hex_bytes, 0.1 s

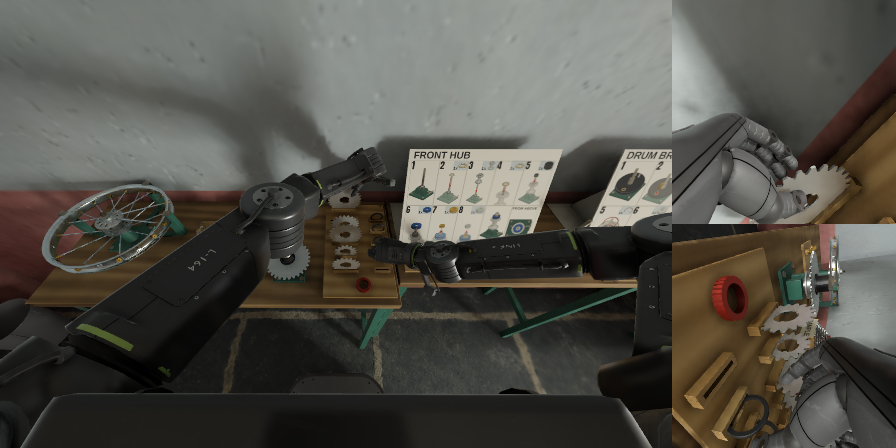R 133 562 336, 0 77 64, -100 -4 4, 36, tips 13 6 105, 13 73 106, 6 37 63, -8 34 55, -18 33 50. L 55 518 543, -21 98 0, 0 0 -100, 18, tips 13 -24 104, 20 -55 105, 5 -55 105, -9 -34 55, -18 -33 50. Base. Head 0 52. Camera 1476, 0 79 61, 100 0 0

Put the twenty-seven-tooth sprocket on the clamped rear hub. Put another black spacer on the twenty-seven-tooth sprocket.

82C7F985C8008008008BF800800800800800800800800800800800800800800800800800800800800800C5E800800800800800800800800800800800800800800800800800800800800
